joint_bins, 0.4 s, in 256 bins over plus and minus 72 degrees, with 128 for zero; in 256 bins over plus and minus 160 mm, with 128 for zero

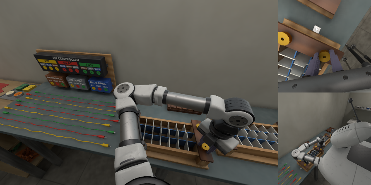R joints -27 94 76 133 77 97 124, 505 -218 952, 0 0 -100, -77 -63 0, 27. Torso joints 605. Base. Camera 254 16 1408, 77 15 -63, 19 -98 0

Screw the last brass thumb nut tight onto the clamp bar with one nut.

128 128 128 128 128 128 128 102 128 128 128 128
